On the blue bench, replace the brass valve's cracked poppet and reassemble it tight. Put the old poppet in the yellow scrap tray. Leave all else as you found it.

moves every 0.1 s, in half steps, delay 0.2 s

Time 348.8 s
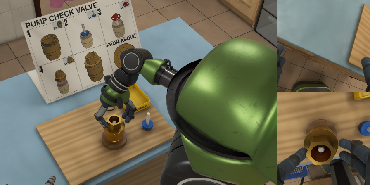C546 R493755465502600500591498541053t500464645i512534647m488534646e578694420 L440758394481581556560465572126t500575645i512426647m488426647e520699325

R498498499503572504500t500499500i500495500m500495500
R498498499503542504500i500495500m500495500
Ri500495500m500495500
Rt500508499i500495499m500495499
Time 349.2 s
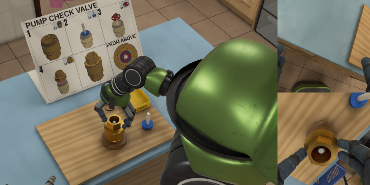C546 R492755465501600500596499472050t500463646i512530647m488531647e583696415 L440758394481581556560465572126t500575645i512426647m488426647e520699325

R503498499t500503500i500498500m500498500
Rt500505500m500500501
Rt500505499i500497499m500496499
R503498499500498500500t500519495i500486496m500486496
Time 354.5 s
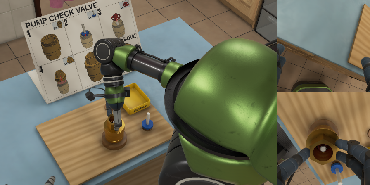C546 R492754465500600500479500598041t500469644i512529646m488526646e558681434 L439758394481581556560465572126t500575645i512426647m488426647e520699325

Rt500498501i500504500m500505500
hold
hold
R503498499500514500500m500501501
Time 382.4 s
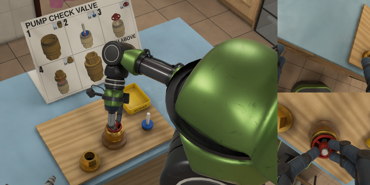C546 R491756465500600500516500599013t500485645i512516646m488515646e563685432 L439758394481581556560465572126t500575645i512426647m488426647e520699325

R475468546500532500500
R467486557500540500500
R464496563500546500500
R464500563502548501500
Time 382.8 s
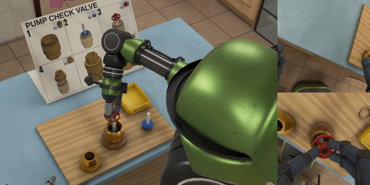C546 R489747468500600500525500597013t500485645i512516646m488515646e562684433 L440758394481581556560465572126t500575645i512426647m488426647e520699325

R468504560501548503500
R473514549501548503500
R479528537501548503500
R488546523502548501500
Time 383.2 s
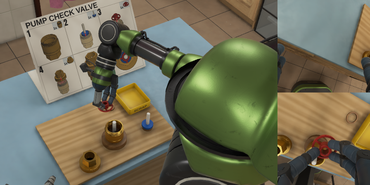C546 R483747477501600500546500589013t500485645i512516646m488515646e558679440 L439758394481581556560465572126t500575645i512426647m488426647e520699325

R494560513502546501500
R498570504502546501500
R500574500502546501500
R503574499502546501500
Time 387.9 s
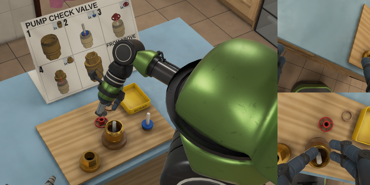C546 R487748471490597522555487583018t500482645i512517646m488517646e573692423 L440758394481581556560465572126t500575645i512426647m488426647e520699325

R516498472513466500500
R513498479511476501500
R508498488506486501500
R505500494
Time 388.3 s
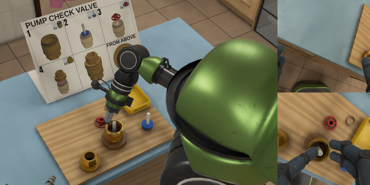C546 R489748466483595528536480591018t500482645i512517646m488517646e578694419 L440758394481581556560465572126t500575645i512426647m488426647e520699325

R504500497
hold
hold
hold
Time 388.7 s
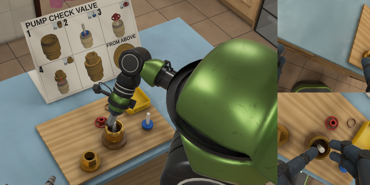C546 R490748464481594529529477593018t500482645i512517646m488517646e579695418 L440758394481581556560465572126t500575645i512426647m488426647e520699325

hold
R502500501
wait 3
R503510499
R503522499
R504532497
R503536499
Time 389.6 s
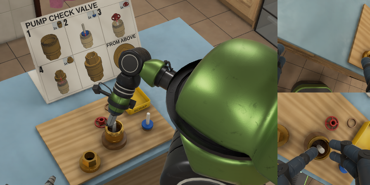C546 R490749465481594529528477593018t500482645i512517646m488517646e579695418 L440758394481581556560465572126t500575645i512426647m488426647e520699325

R503534499
R501526498
R501516498
hold
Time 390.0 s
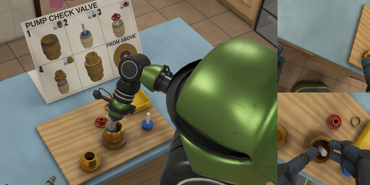C546 R490755465481594529528477593018t500482645i512517646m488517646e579695418 L440758394481581556560465572126t500575645i512426647m488426647e520699325

R503502499
Rt500503500i500496500m500496500
Rt500504500
Ri500496500m500496500
Rt500504500i500495500m500495500
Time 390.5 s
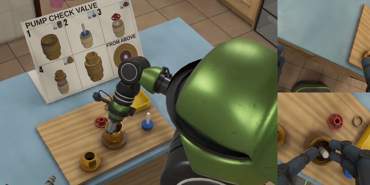C546 R490756464481594529528477593017t500482645i512517646m488516646e579695418 L440758394481581556560465572126t500575645i512426647m488426647e520699325

Rt500504500
Rt500504500i500495500m500495500
Rt500499500i500495500m500500499
Ri500495500m500500499
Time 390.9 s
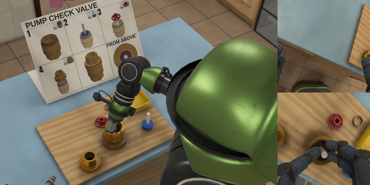C546 R490756464481594529528477593007t500487645i512511646m488511647e579695418 L440758394481581556560465572126t500575645i512426647m488426647e520699325

Rt500501500i500498500m500498499
Rt500505499i500499499m500496499
Rt500506498i500499499m500495499
Rm500494498
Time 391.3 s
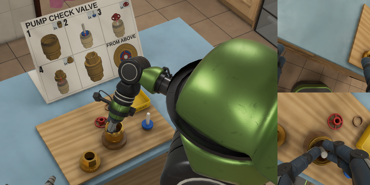C546 R490756464481594529528477593005t500487645i512506647m488511646e579695418 L440758394481581556560465572126t500575645i512426647m488426647e520699325

hold
hold
R503480499t500503499
R503460499
R503434499
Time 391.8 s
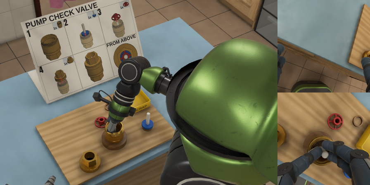C546 R490756464481594529528477593002t500489645i512506646m488511647e579695418 L440758394481581556560465572126t500575645i512426647m488426647e520699325

R503420504
R510422525500504500500
R519436552500508500500
R532458583500514500500
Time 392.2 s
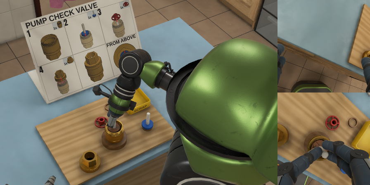C546 R490748465480594529528477593002t500489645i512506646m488511647e579695418 L440758394481581556560465572126t500575645i512426647m488426647e520699325

R540478607500518500500
R545490621500522500500
R547496626500524500500
R548498629500524500500
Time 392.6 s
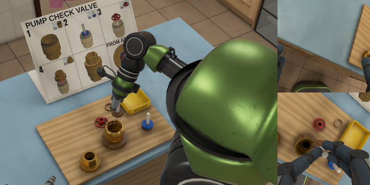C546 R493740473482594530533477592002t500489645i512506646m488511647e578694422 L439758394481581556560465572126t500575645i512426647m488426647e520699325

R547502626501522498500
R542520613501524498500
R535540591503524499500
R525550562502520501500
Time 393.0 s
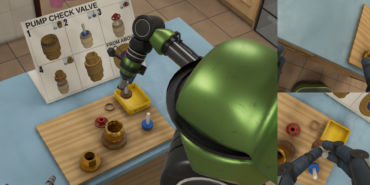C546 R500740494486594532544477587002t500489645i512506646m488511647e576690431 L440758394481581556560465572126t500575645i512426647m488426647e520699325

R515548532502514501500
R507532513
hold
hold
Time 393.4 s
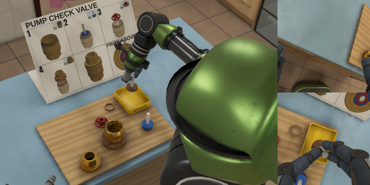C546 R505747509490594533555477580002t500489645i512506646m488511647e575688437 L440758394480581556560465572126t500575645i512426647m488426647e520699325

hold
hold
R500516500
R499534502
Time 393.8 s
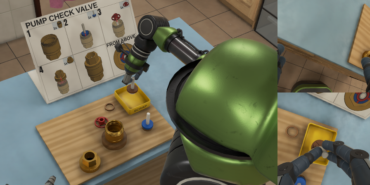C546 R505749509491594534556477579002t500489645i512506646m488511647e575688437 L440758394480581556560465572126t500575645i512426647m488426647e520699325

R499548502
R499552502
R500546500
R501536498t500502499m500495498
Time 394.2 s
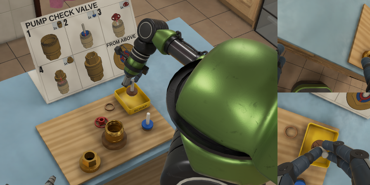C546 R505754510491594534556477579002t500489645i512506646m488511647e574687438 L440758394480581556560465572126t500575645i512426647m488426647e520699325

R501520498t500501500m500498500
Rt500499500i500501500m500501500
Rt500498500i500503500m500502500
Rt500497500i500504500m500503500
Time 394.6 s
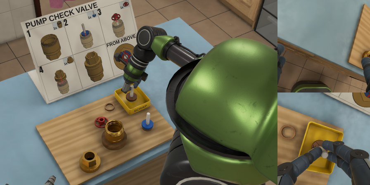C546 R504760510491594534556477579003t500489645i512506646m488511647e573686439 L440758394480581556560465572126t500575645i512426647m488426647e520699325

Rt500496500i500505500m500504500
Rt500496500i500508501m500504500
Rt500497500i500507501
hold
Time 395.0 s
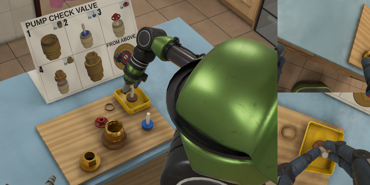C546 R504761510491594534556477579009t500485645i512509646m488514647e573686439 L440758394480581556560465572126t500575645i512426647m488426647e520699325

Rt500499500i500503500
hold
hold
hold
R504482497
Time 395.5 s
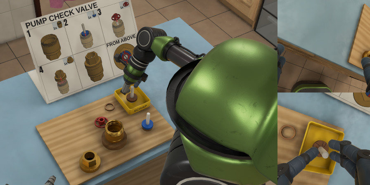C546 R504761510491594534556477579017t500482645i512517646m488517647e573686439 L440758394480581556560465572126t500575645i512426647m488426647e520699325

R504464491
R516454468498498499500
R529456436498496499500
R543470405496492498500
R552482387496490498500
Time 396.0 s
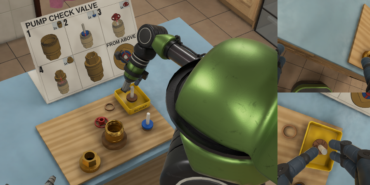C546 R505757508491594534556477580018t500482645i512517646m488517647e575688437 L440758394481581556560465572126t500575645i512426647m488426647e520699325

R554490382496490498500
R552496387496490498500
R541498409
R531500433498494499500
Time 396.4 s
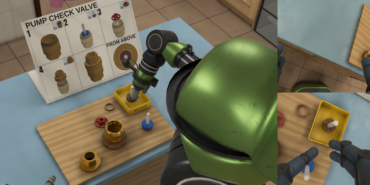C546 R512753493490594532552478582018t500482645i512517646m488517647e584695424 L440758394481581556560465572126t500575645i512426647m488426647e520699325

R518500460
R511500479
hold
R504498497
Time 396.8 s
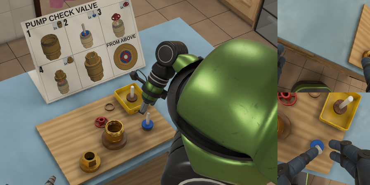C546 R518753480489595531549478585018t500482645i512517646m488517647e592698415 L440758394481581556560465572126t500575645i512426647m488426647e520699325

hold
hold
R498512499
R496524498
R496536498
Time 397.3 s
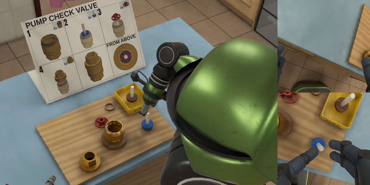C546 R518753479489595530549478585018t500482645i512517646m488517647e592698414 L440758394481581556560465572126t500575645i512426647m488426647e520699325

R498540499
R501538498
R501530498
R503518499
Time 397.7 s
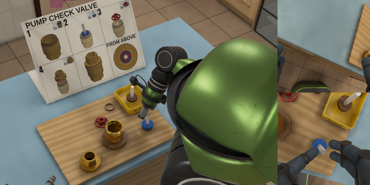C546 R518758479489595530549478585018t500482645i512517646m488517647e592698415 L440758394481581556560465572126t500575645i512426647m488426647e520699325

hold
hold
R501500498t500504500i500496500m500495499
R501500498m500494499
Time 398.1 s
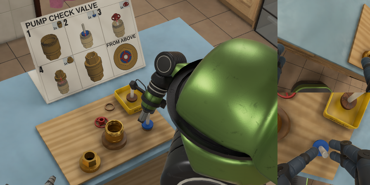C546 R518762479489595530549478585018t500482645i512517646m488517647e592698415 L440758394480581556560465572126t500575645i512426647m488426647e520699325

Rt500504500i500496500
Rt500504500i500495500m500495500
Rt500504500m500496500
Rt500502500i500495500m500501500
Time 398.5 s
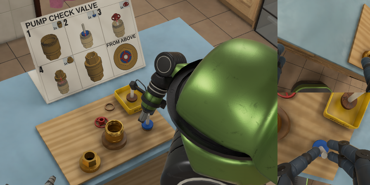C546 R518762479489595530549478585011t500485645i512514646m488513646e592698415 L440758394481581556560465572126t500575645i512426647m488426647e520699325

Rt500499500i500495500m500501500
Ri500495500
Rt500502499i500500499m500498499
Rt500506498i500499498m500495498
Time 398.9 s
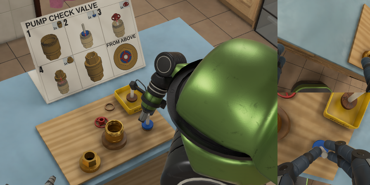C546 R518762479489595531549478585005t500488646i512508647m488512647e592698415 L440758394481581556560465572126t500575645i512426647m488426647e520699325

Ri500499499
hold
hold
R503482499
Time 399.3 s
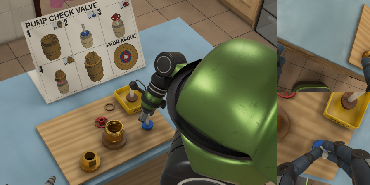C546 R518762479489595530549478585002t500489645i512506645m488512646e592698415 L440758394481581556560465572126t500575645i512426647m488426647e520699325

R503460499
R501428498
R496406496
R474398485500494500500
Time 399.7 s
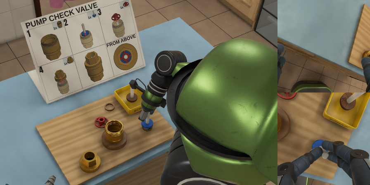C546 R518761479489595531549478585002t500490645i512505645m488512646e592698415 L440758394481581556560465572126t500575645i512426647m488426647e520699325

R449406472501488498500
R420434458501480498500
R401464448498476499500
R394484445498474499500
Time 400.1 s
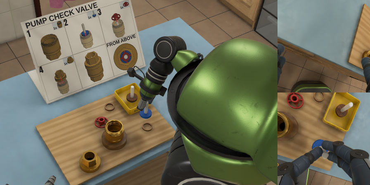C546 R514745478488595530546478586002t500490645i512505645m488512646e590698416 L440758394480581556560465572126t500575645i512426647m488426647e520699325

R398494445500474500500
R418496454500478500500
R439498465499484502500
R465498480
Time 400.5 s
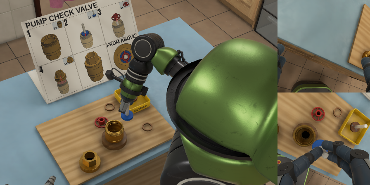C546 R500741470486595529536478591002t500490645i512505645m488512646e581695419 L439758394480581556560465572126t500575645i512426647m488426647e520699325

R485498490
R496498496
hold
hold
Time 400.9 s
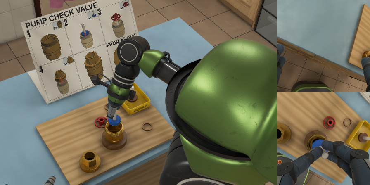C546 R490740465483595527528478593002t500490645i512505645m488512646e577694420 L439758394481581556560465572126t500575645i512426647m488426647e520699325

hold
R503514499503500499500
R503530499504500497500
R505546498
R504550500
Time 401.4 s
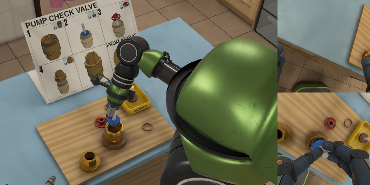C546 R490741465483595527528478594002t500490645i512505645m488512646e577694420 L440758394481581556560465572126t500575645i512426647m488426647e520699325

R503550499
R503544499
R503536499
R503530499
